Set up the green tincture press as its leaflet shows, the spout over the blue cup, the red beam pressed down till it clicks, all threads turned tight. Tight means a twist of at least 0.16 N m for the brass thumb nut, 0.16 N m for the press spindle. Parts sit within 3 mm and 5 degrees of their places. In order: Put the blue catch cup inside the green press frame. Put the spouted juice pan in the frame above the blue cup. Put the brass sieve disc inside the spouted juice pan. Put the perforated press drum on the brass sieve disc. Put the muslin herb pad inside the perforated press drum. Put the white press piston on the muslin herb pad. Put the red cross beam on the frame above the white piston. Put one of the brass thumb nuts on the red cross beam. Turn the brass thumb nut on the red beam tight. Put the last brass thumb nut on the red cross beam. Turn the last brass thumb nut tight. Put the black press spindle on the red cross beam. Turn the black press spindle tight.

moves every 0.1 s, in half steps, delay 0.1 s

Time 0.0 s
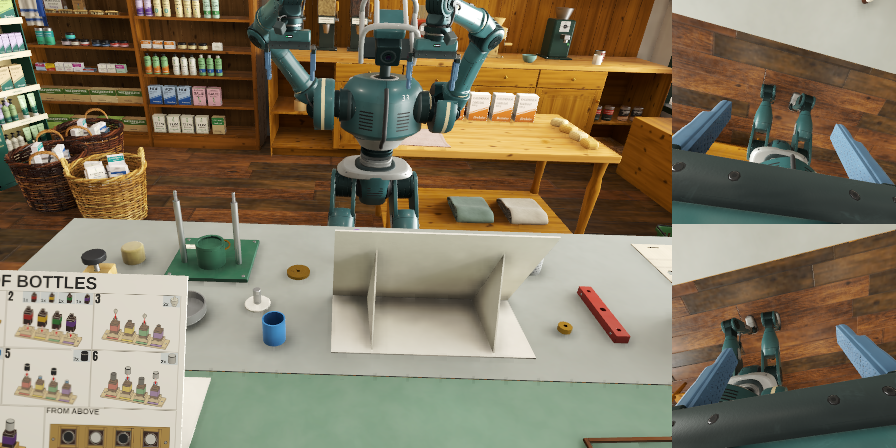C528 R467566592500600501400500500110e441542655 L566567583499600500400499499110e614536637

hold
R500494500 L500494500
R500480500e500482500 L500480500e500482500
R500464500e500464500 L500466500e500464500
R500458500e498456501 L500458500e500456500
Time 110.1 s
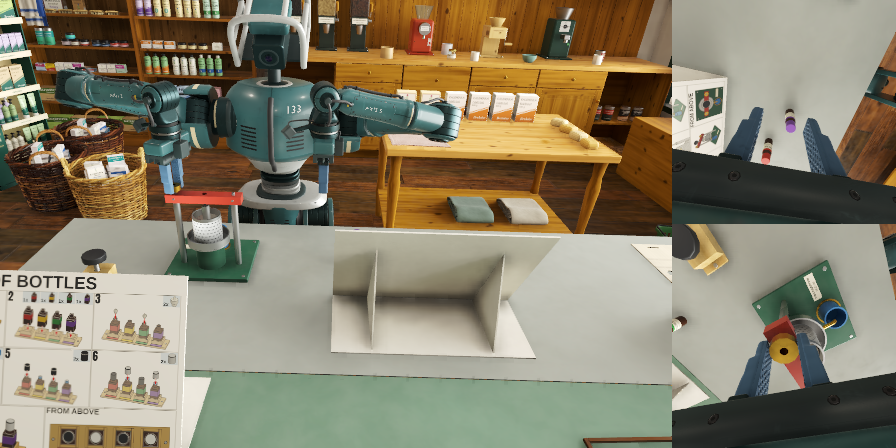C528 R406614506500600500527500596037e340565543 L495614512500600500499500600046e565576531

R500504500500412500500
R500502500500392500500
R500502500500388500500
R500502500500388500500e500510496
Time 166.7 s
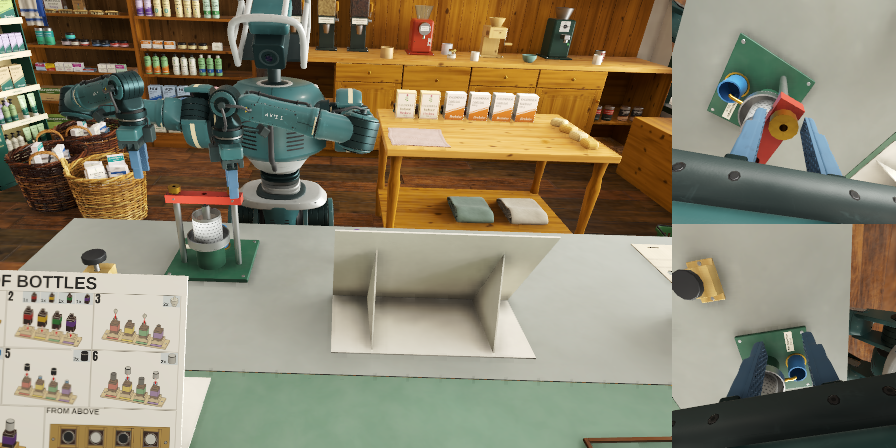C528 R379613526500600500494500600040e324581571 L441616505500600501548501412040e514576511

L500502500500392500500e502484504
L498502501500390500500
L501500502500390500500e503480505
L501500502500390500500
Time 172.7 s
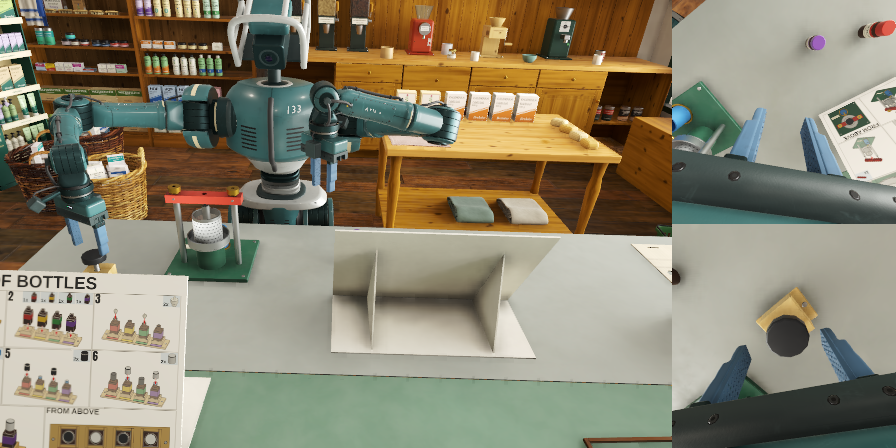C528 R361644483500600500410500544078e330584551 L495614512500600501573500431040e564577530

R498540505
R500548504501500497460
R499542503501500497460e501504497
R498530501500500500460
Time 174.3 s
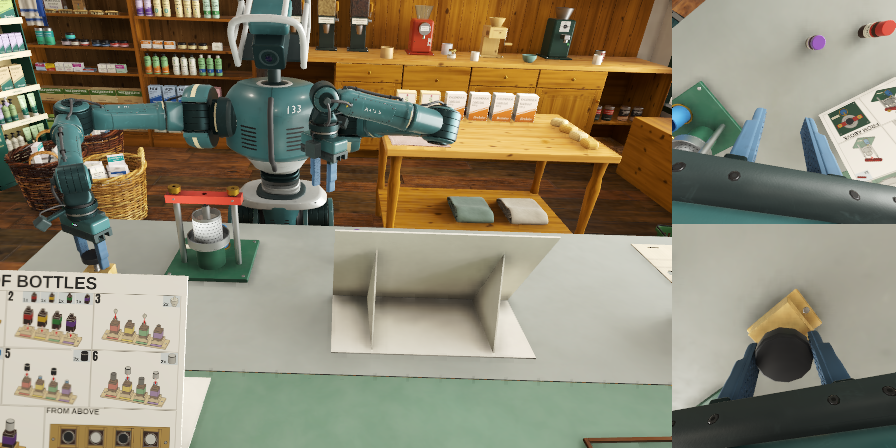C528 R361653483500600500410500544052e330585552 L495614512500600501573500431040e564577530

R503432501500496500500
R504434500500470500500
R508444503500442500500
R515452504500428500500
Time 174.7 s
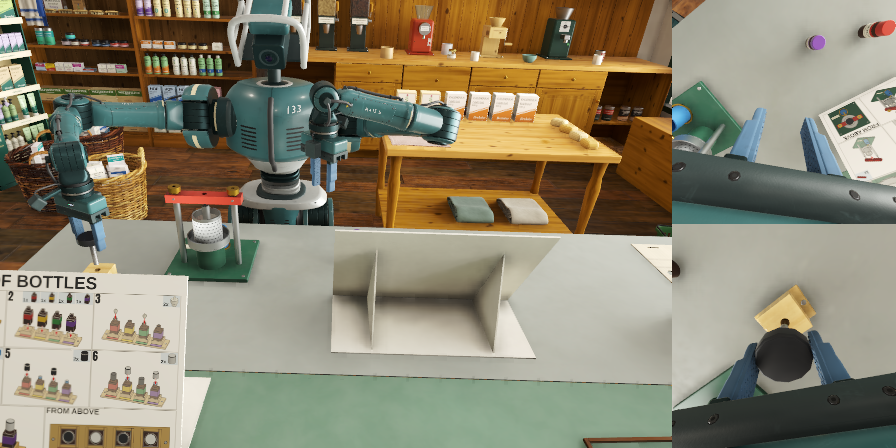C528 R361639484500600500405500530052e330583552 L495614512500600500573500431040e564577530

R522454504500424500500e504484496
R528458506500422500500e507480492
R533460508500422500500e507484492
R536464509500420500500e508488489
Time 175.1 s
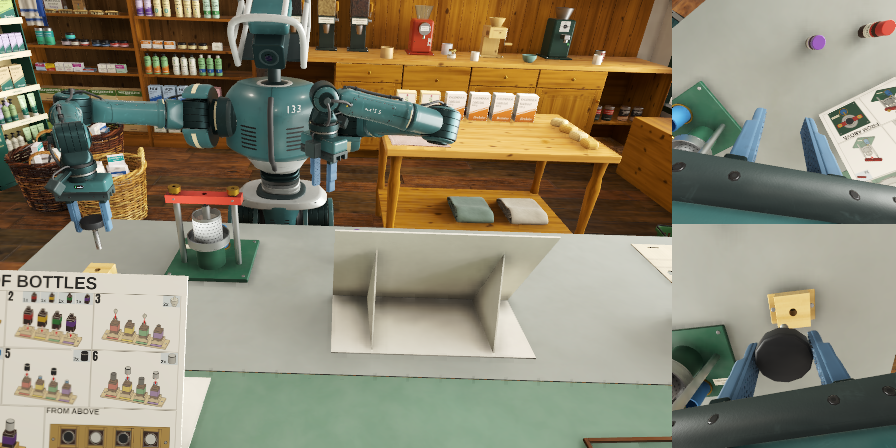C528 R367630485500600500403500474052e331579551 L495614512500600500573500431040e564577530

R536464509500420500500e511486486
R538466508500422500500e511486486
R538468510500422500500e512484485
R540468509500422500500
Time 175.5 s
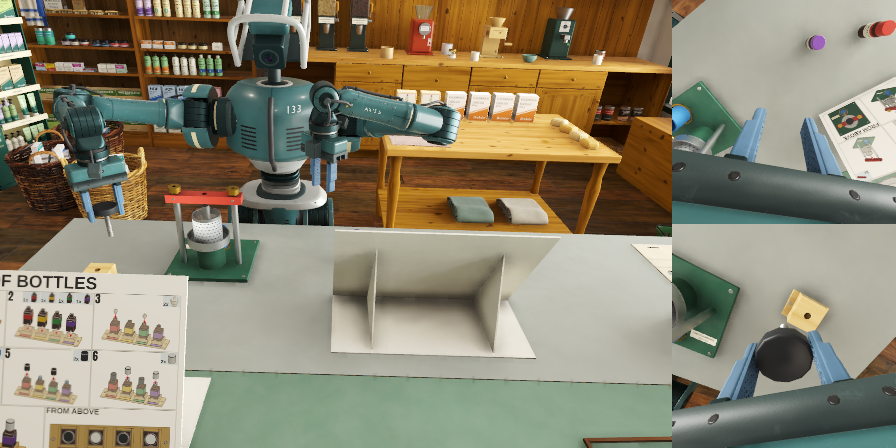C528 R375622487500600500434500425052e333576549 L495614512500600500573500431040e564577530

R540468509500422500500
R540468509500422500500
R538468510500422500500
R538468510500420500500
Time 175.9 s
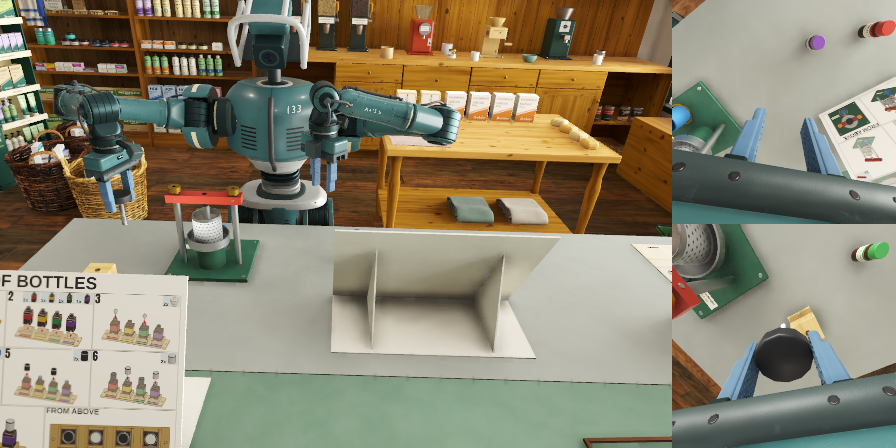C528 R383615489500600500487500401052e336574545 L495614512500600501573500431040e564577530

R540468509500420500500e518482482
R540470509500422500500e517480485
R541470511500422500500
R542470512499422498500
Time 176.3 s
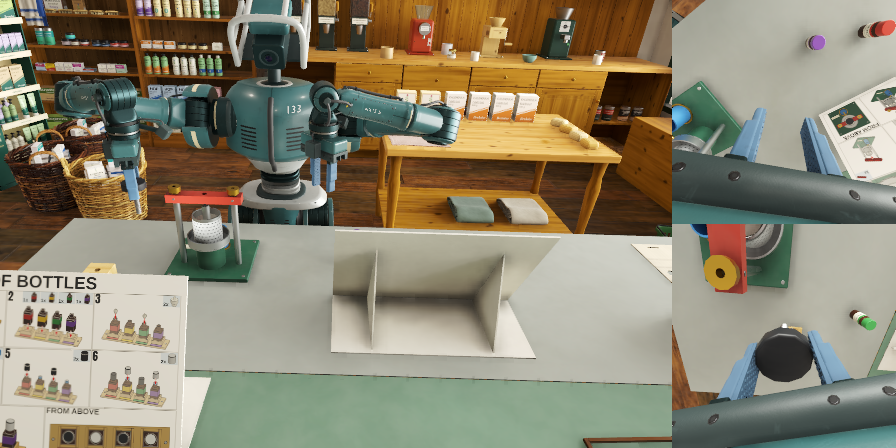C528 R392609491500600500544500410052e339571541 L495614512500600500573500431040e564577530

R541472511499422498500
R542474512500422500500e521484483
R543476514500422500500
R544476516500422500500
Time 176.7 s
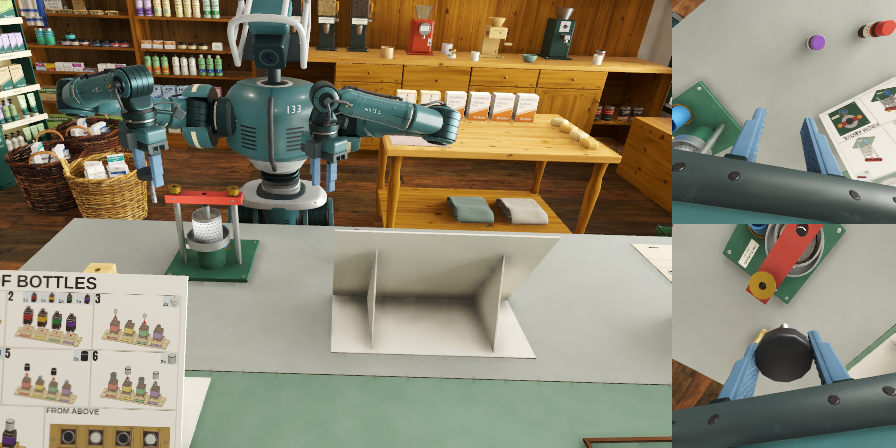C528 R401603493500600500586500449052e344568537 L495614512500600501573500431040e564577530

R543478519500420500500
R543482519500420500500e521484485
R544484520500422500500e522474491
R545486522500422500500e523480488
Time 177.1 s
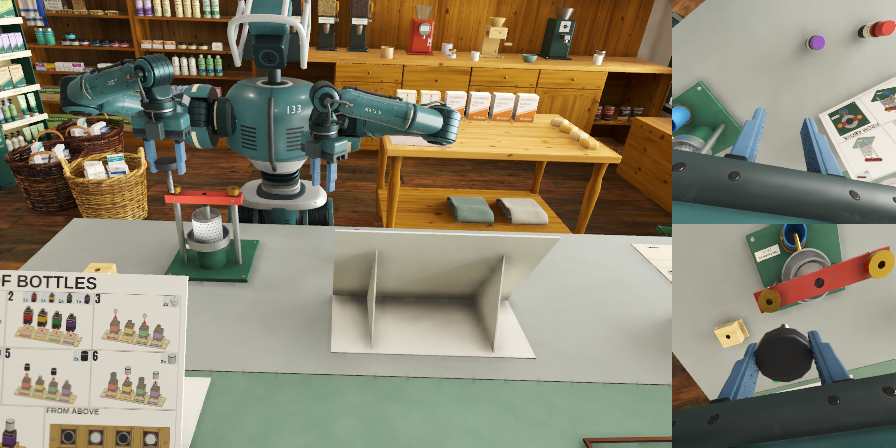C528 R410599497500600500600500506052e348565534 L495614512500600500573500431040e564577530

R546490524500422500500e523490484
R543492523502424499500e524496481
R540494522502428499500e522500482
R531496518499444498500e517502485
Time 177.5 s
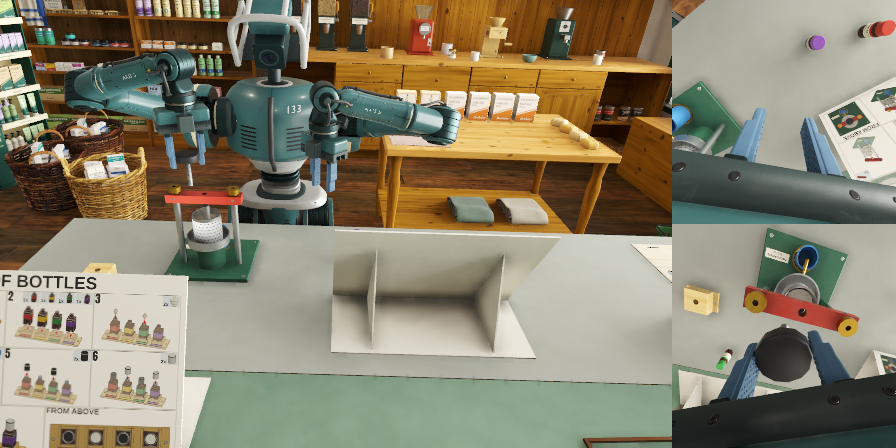C528 R420597502500600500580500559052e354563530 L495614512500600501573500431040e564577530

R520500512500464500500e511500490
R508500507500484500500 L500500500
hold
R500498500500500500500
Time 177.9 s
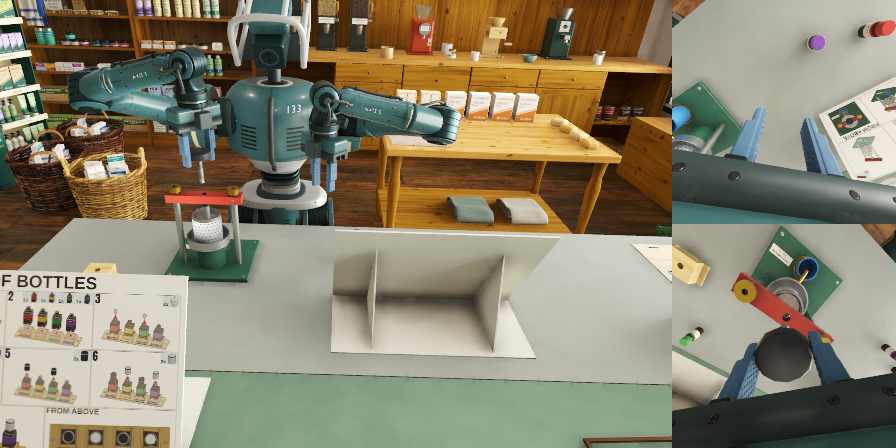C528 R423597505500600500565500576052e355563529 L495614512500600500573500431040e564577530

hold
R500502500
R500512504
R499524507
R498532505
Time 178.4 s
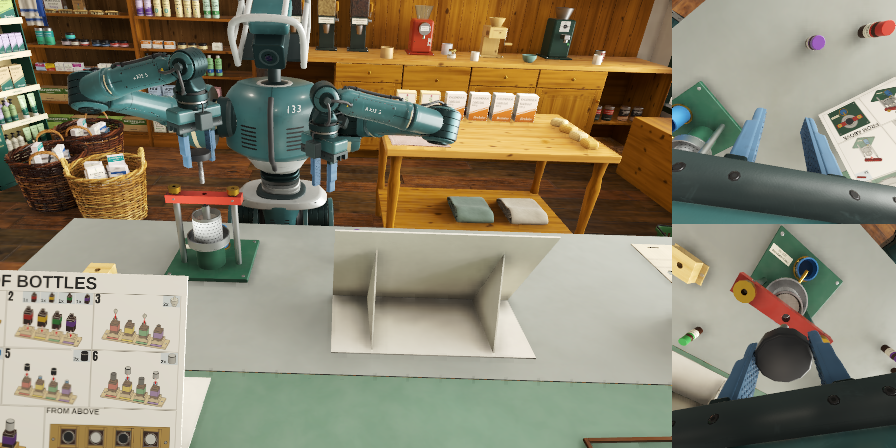C528 R423598505500600500565500576052e354565529 L495614512500600500573500431040e564577530

R499532503
R501524502
R503518501
R500510500
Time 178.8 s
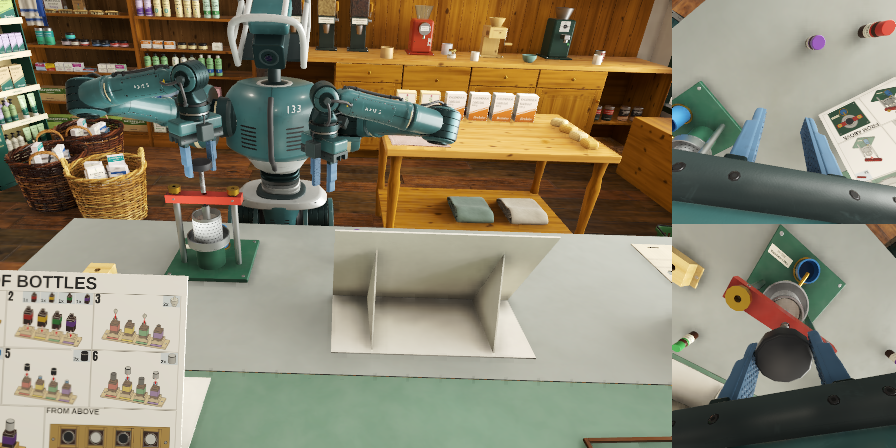C528 R423604506500600500565500576052e353567528 L495614512500600500573500431040e564577530

hold
hold
R499502498500546500500
R499504498500592500500e498482510
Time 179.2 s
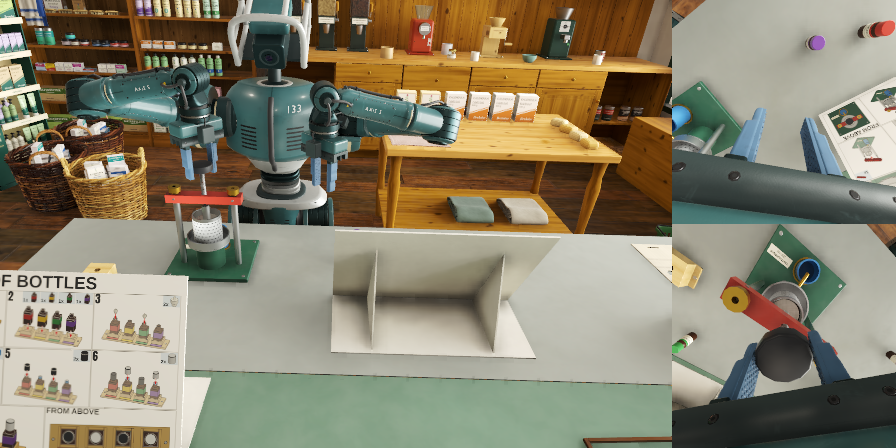C528 R423605506500600500567500574052e353567528 L495614512500600500573500431040e564577530

R499504498500612500500
R499504498500614500500e497478513
R499504498500614500500
R500504500500614500500e500478513
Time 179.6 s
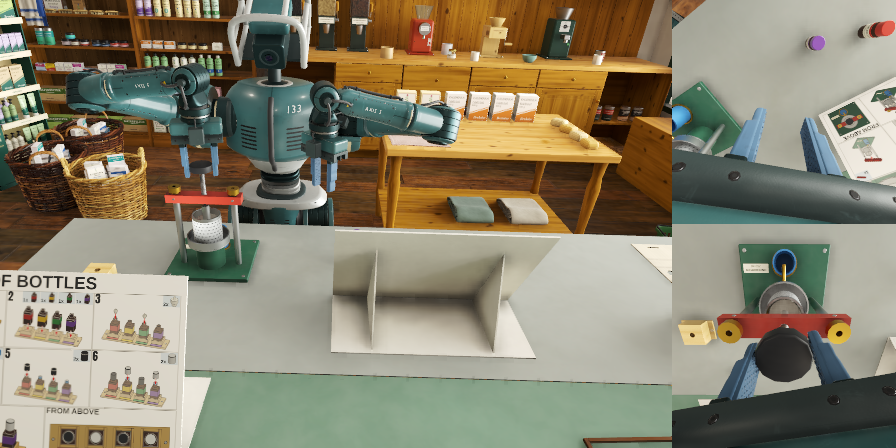C528 R423605506500600500600500502052e353562531 L495613512500600500573500431040e564577530

R500504500500614500500
R500504500500614500500e502478513
R500504500500614500500
R500504500500614500500e503476514
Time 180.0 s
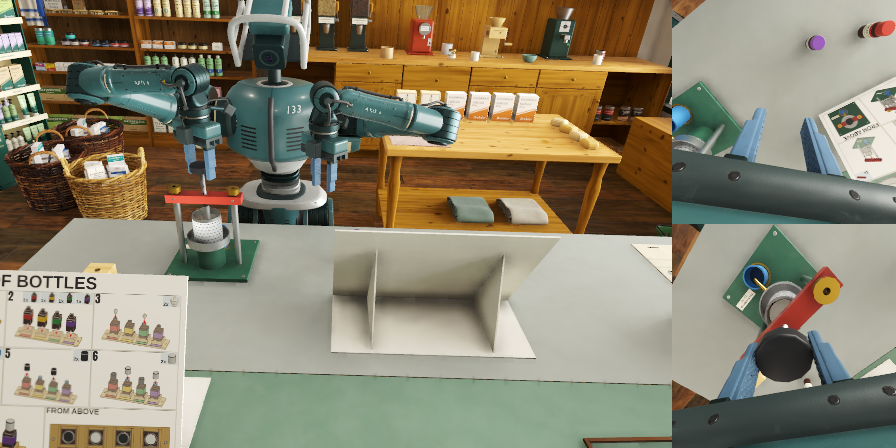C528 R423605506500600500569500427052e353558533 L495614512500600500573500431040e564577530

R500504500500612500500
R502502499500612500500e505474513
R502502499500614500500
R502502499500614500500e505474515
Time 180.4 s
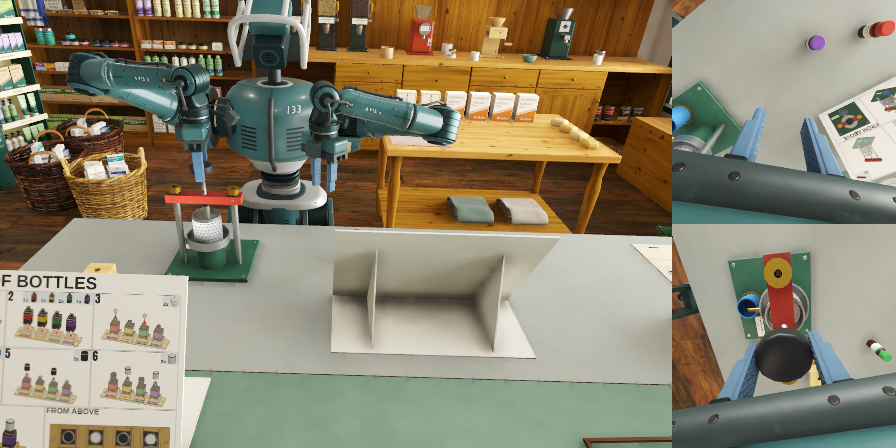C528 R423605506500600500492500400052e354553536 L495613512500600500573500431040e564577530

R502502499500612500500
R502502499500612500500e509472518
R502502499500612500500
R502502499500612500500e512472519
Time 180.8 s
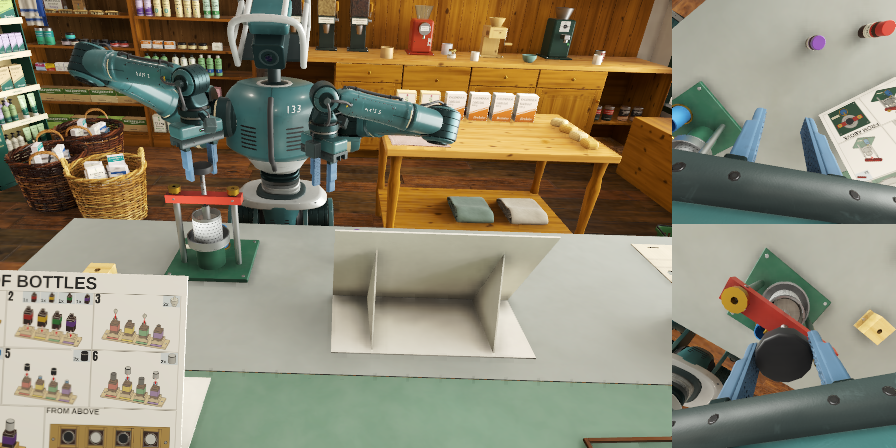C528 R423606506500600500421500439052e356547540 L495614512500600500573500431040e564577530

R502502499502614499500
R502502499502614499500e514470520
R502502499500612500500
R502502499500612500500e510484511
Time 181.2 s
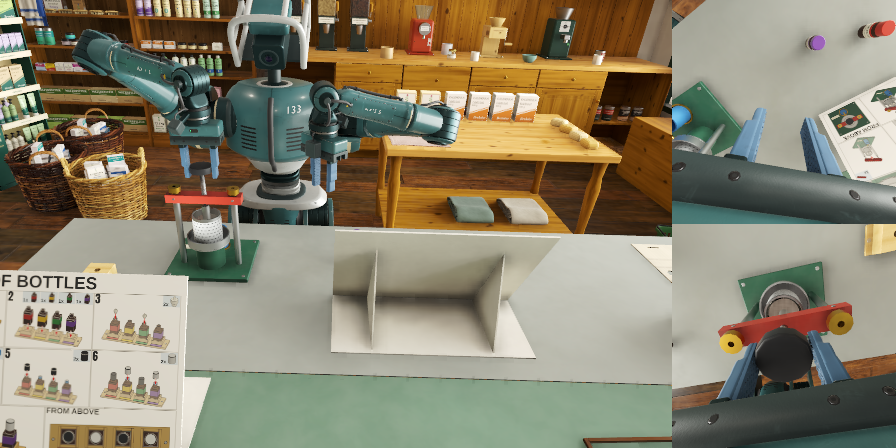C528 R423606506500600500402500518052e359541544 L495613512500600500573500431040e564577530

R502502499500612500500e500498500
R502502499500612500500
R502502499502612499500e501500497
R502502499502612499500
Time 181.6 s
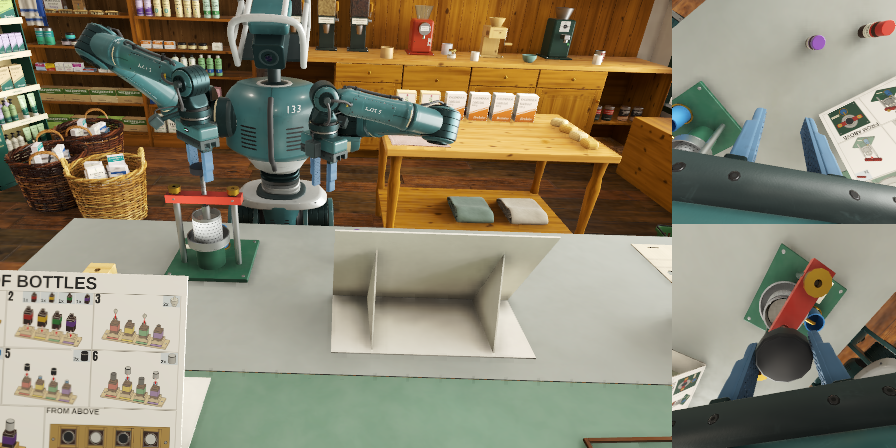C528 R423606506500600500447500585052e359540545 L495613512500600500573500431040e564577530

R502502499502612499500
R502502499500606500500
R502496499500568500500
R502490499
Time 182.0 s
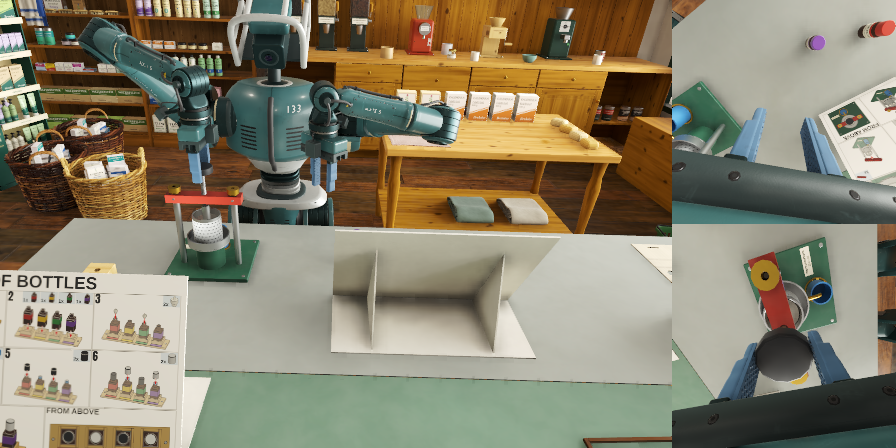C528 R423606506500600500521500598052e362536548 L495614512500600500573500431040e564577530

R502488499
hold
hold
R502494499500500500512
R502498499500492500500
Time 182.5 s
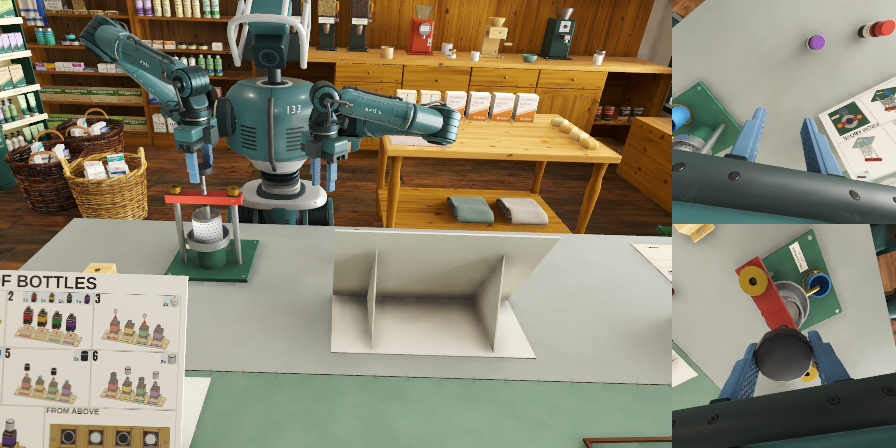C528 R423606506500600500525500597052e362536548 L495614512500600501573500431040e564577530

R502500499500454500500
R500506500501412502500e486526480
R498504501501392502500
R498502501500388500500e483530479
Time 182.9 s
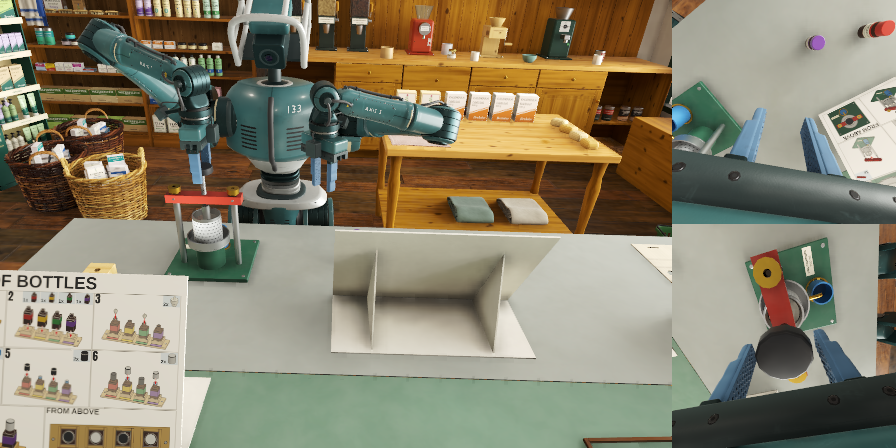C528 R423606506500600500482500598064e359541544 L495614512500600501573500431040e564577530

R500500500502388499500
R500500500500388500500
R500502500500386500500e489528483
R498502501500386500500
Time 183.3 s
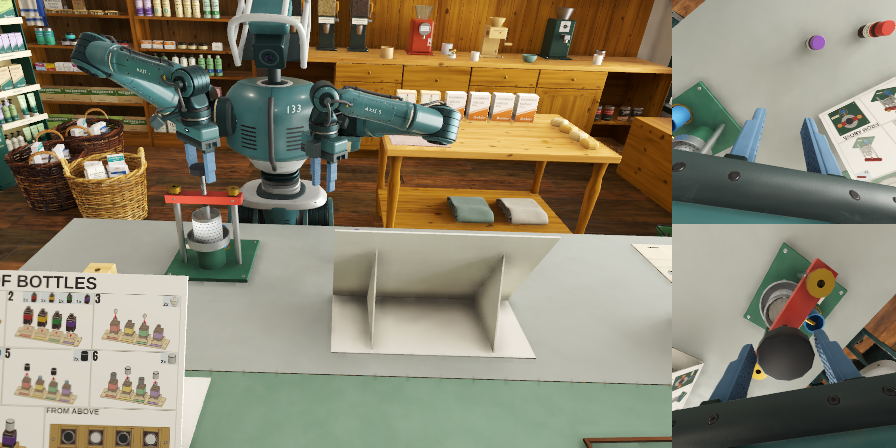C528 R424606506500600500415500553064e356547540 L495614512500600500573500431040e564577530

R500500500500388500500
R500500500500388500500e495524485
R500500500500388500500
R500500500500388500500
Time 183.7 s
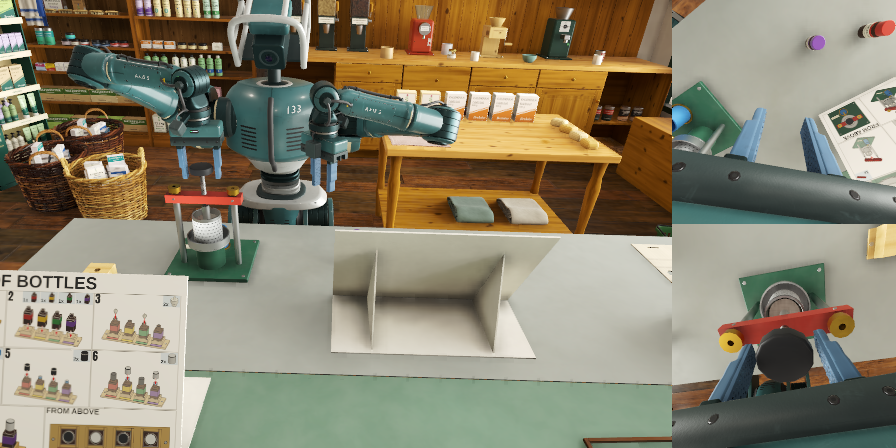C528 R423606506500600500404500473064e354553537 L495614512500600501573500431040e564578530

R500500500500388500500e495522487
R500502500500388500500
R500500500498388501500
R500500500500388500500e496520488
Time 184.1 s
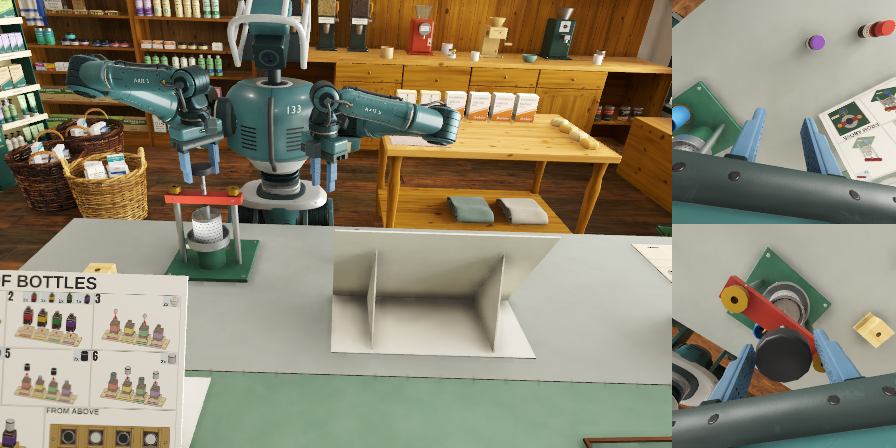C528 R424606506500600500455500411064e353558533 L495614512500600500573500431040e564577530

R500500500500388500500
R500500500500388500500
R500502500500386500500e497520490
R499500498500386500500
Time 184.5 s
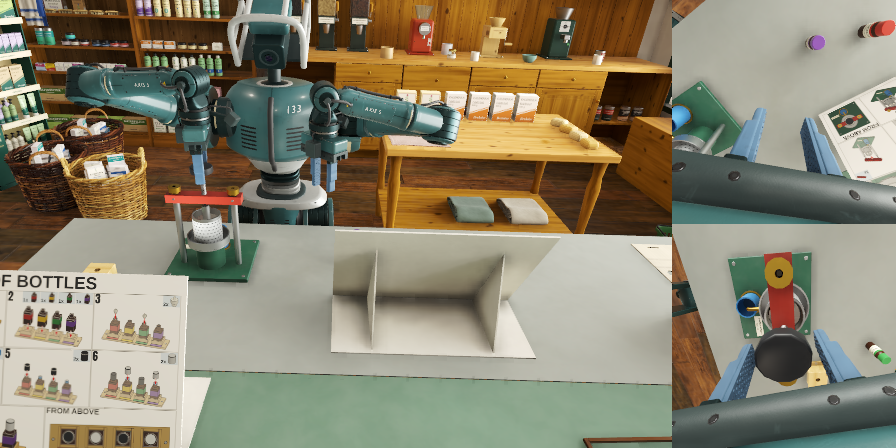C528 R424606506500600500536500407064e353563531 L495614512500600500573500431040e564577530

R500500500500388500500
R500500500500388500500e500520491
R500500500500388500500
R500500500500388500500
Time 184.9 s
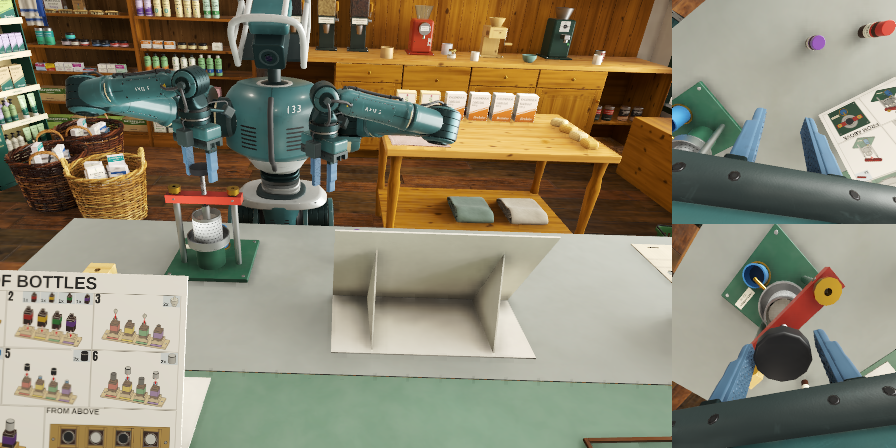C528 R423606506500600500593500464064e353567529 L495614512500600501573500431040e564578530

R500500500499388498500e500520491
R500500500500388500500
R498500501500388500500e501516493
R500502500500398500460
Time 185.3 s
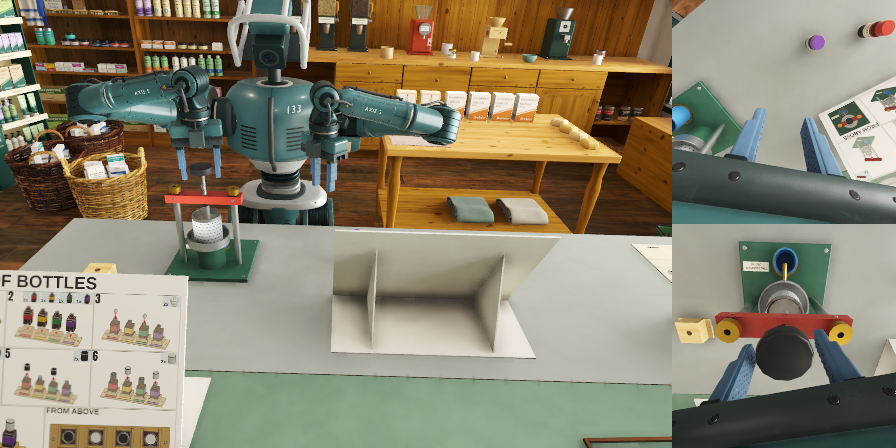C528 R423606506500600500589500545064e354571527 L495613512500600500573500431040e564577530

R500500500500456500460
R500500500500522500460
R500500500500572500460e497484508
R499500498500600500490
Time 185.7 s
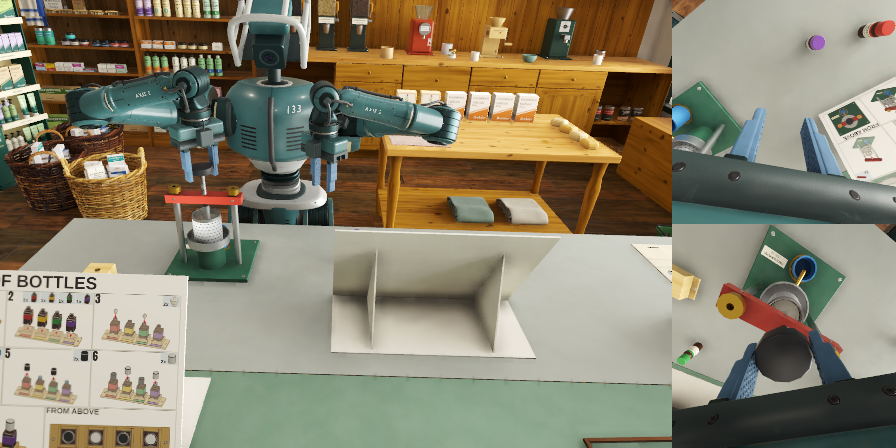C528 R424606506500600500581500559052e354571527 L495614512500600500573500431040e564577530

R499500498500610500490
R499500498500612500490e496478511
R499500498500612500500
R499500498500612500500
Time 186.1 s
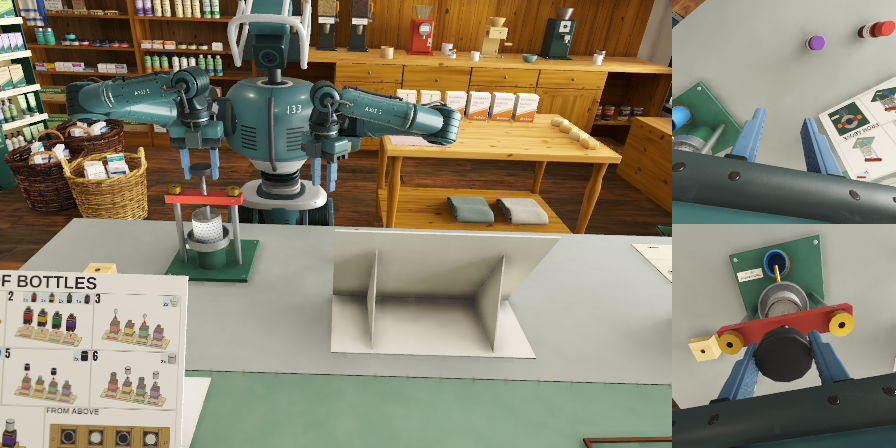C528 R423607506500600500599500483052e353567529 L495613512500600500573500431040e564577530

R499500498500612500500e499478512
R499500498500612500500
R499500498500612500500
R499500498501612502500e504476512
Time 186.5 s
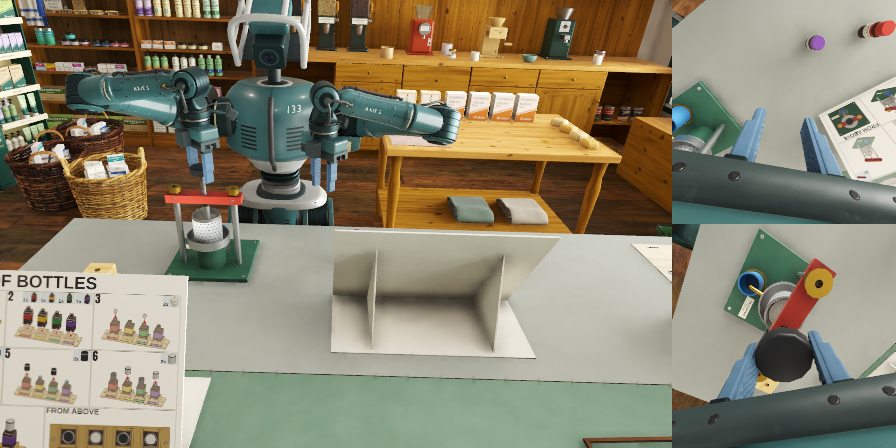C528 R423607506501600500554500416052e353564531 L495614512500600500573500431040e564577530

R499500498501612502500
R499500498500610500500
R500500500500610500500e504474512
R502500499500612500500
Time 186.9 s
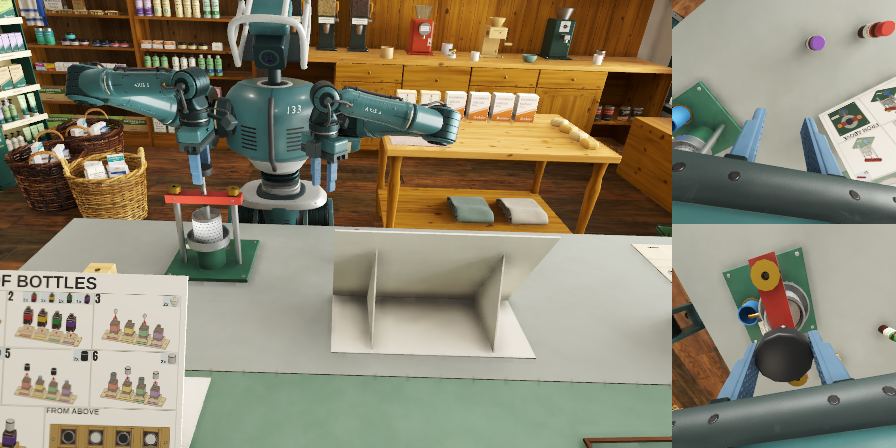C528 R423607506500600500476500403052e353559533 L495614512500600500573500431040e564577530

R502500499502612499500e505474513
R501500497502612499500
R502500499502612499500
R502500499502612499500e507474514
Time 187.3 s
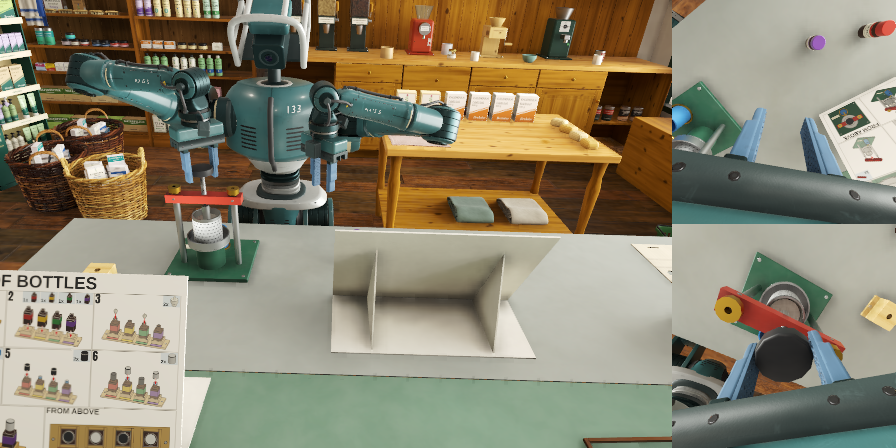C528 R423607506500600500412500452052e354554536 L495614512500600500573500431040e564577530

R502500499502610499500
R502500499500610500500
R502500499500612500500e509472518
R502500499499612498500
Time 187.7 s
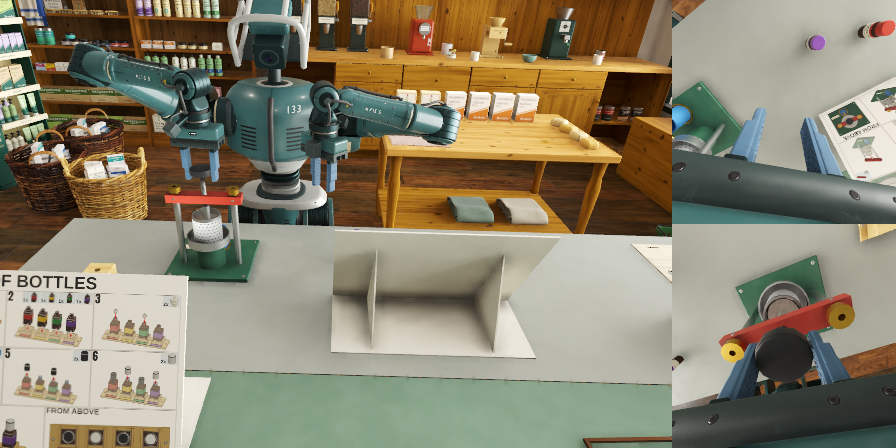C528 R423607506500600500405500532052e356548539 L495614512500600500573500431040e564577530

R502500499500610500500e512470519
R502500499500610500500
R502500499500612500500
R502500499500612500500e518468522
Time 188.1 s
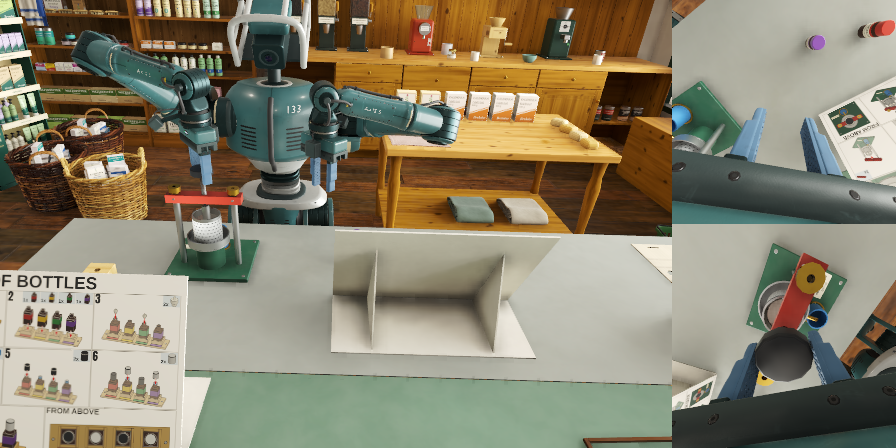C528 R423608506500600500459500591052e358542543 L495613512500600500573500431040e564577530

R502500499500612500500
R502500499500604500500
R502500499500564500500
R502500499500524500500
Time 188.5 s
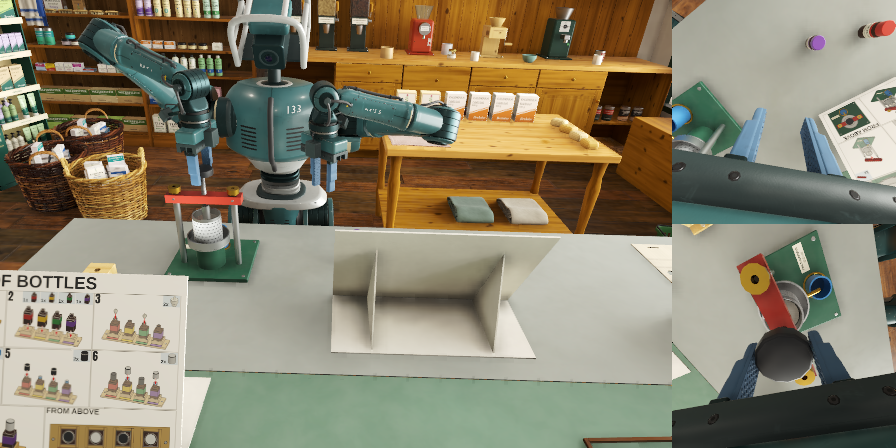C528 R423608506500600500534500594052e362537547 L495614512500600500573500431040e564577530

hold
hold
R502500499500476500512e501502497
R502500499500450500500
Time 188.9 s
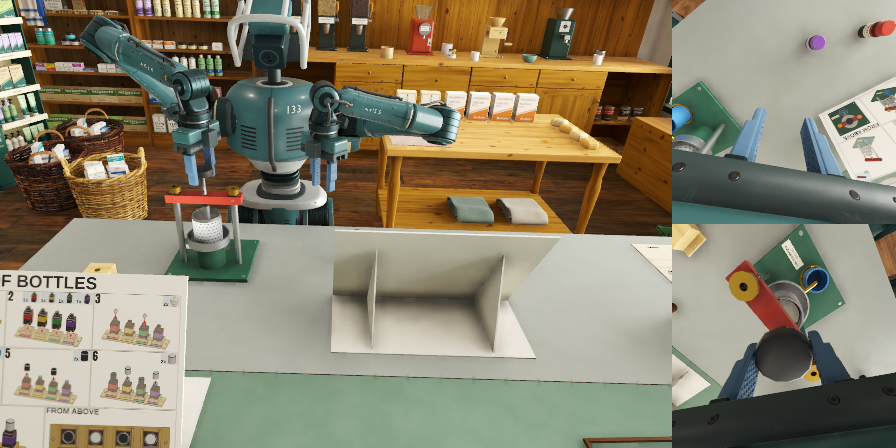C528 R423608506500600500537500593052e362536547 L495614512500600500573500431040e564577530

R500500500500420500500
R498500501500400500500e483528479
R498500501500390500500
R500500500500388500500
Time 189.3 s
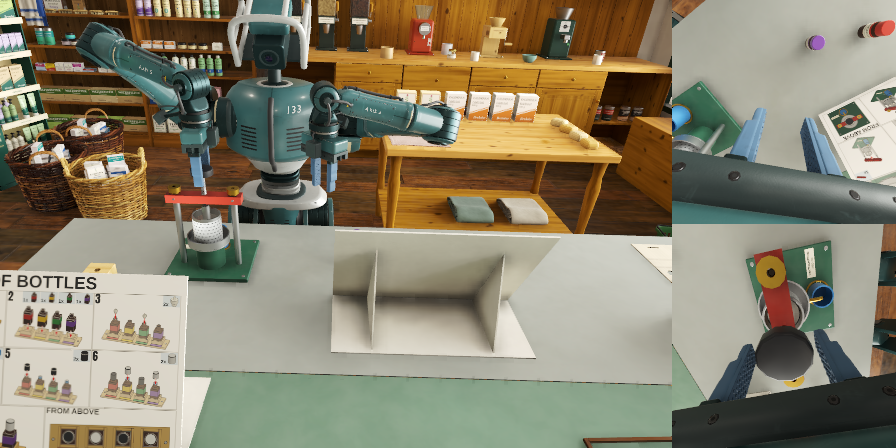C528 R423608506500600500476500597064e358542543 L495613512500600500573500431040e564577530

R500500500500388500500e486530480
R499500498500388500500
R500500500498388501500e490526485
R500502500500390500500
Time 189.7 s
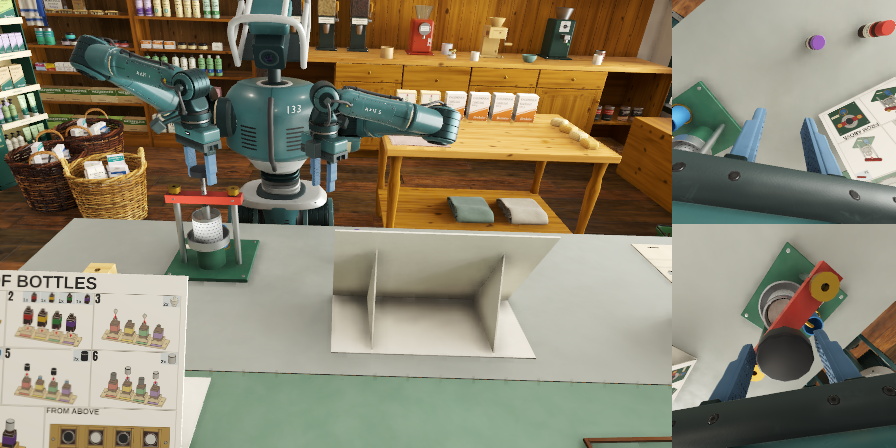C528 R423608506500600500412500548064e355548539 L495614512500600500573500431040e564577530

R500500500500390500500e493524486
R500500500500388500500
R500500500500388500500
R500502500500388500500e495522487
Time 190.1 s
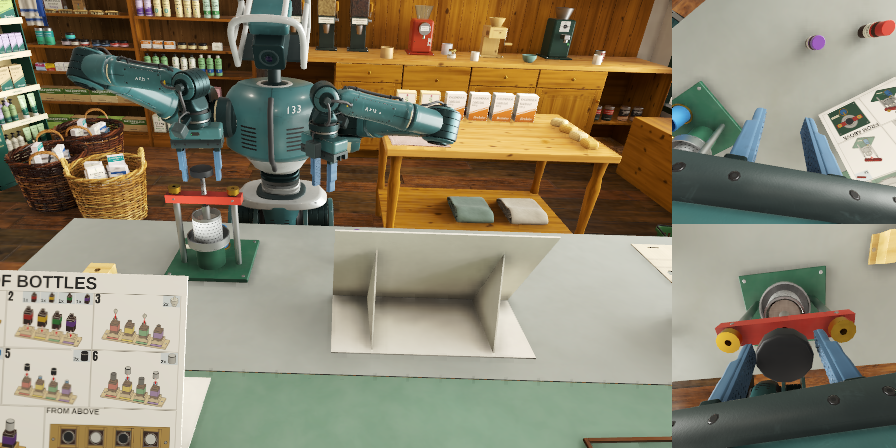C528 R423608506500600500405500468064e354554536 L495614512500600500573500431040e564577530

R499500498500388500500
R500500500500388500500
R500500500500390500500e496522488
R500500500500390500500
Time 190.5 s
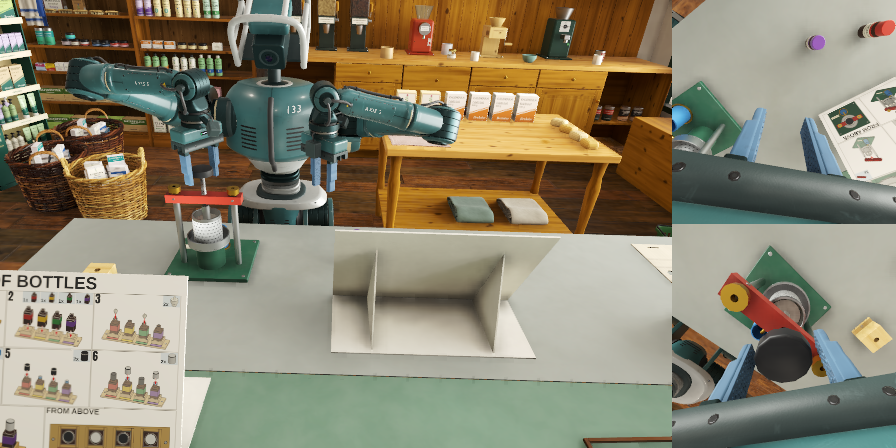C528 R423608506500600500460500408064e353559533 L495614512500600500573500431040e564577530

R498500501500388500500e497520490
R500500500500388500500
R500500500500388500500e500518491
R500502500500388500500
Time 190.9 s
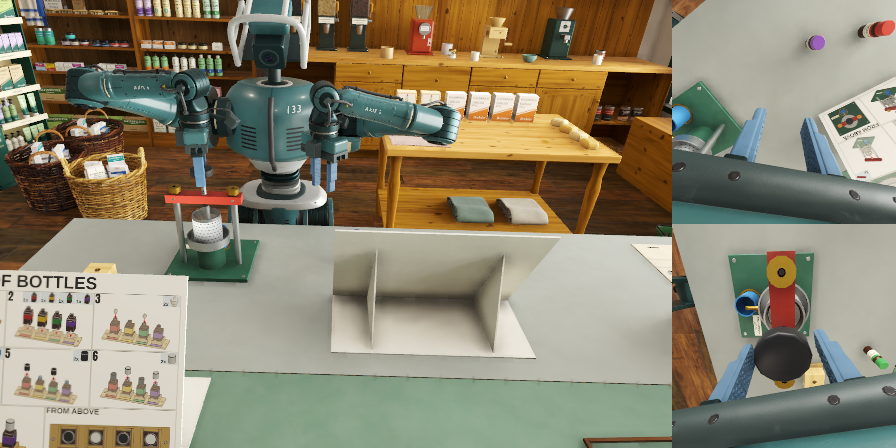C528 R423608506500600501540500408064e353564531 L495614512500600500573500431040e564577530

R500500500499388498500
R500500500500388500500e500518491
R500500500500388500500
R500500500500388500500
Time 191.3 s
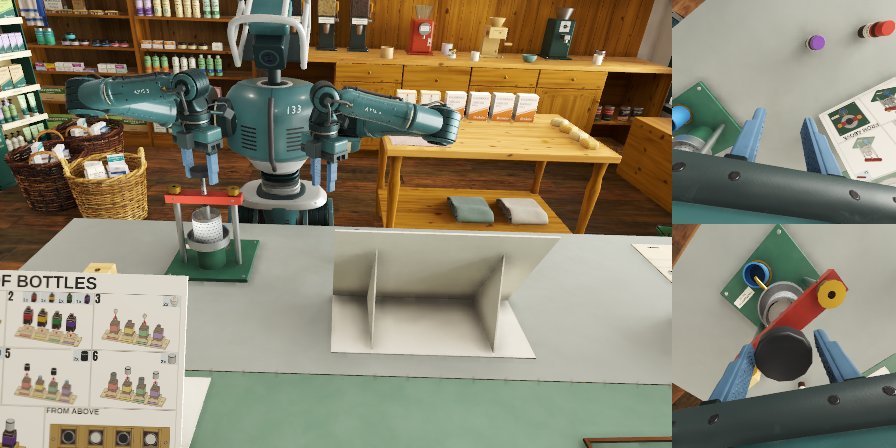C528 R423608506500600500595500468064e353568528 L495614512500600500573500431040e564577530

R500502500500388500500e501514493
R500502500500388500500
R500500500499390498500
R500500500499400498460
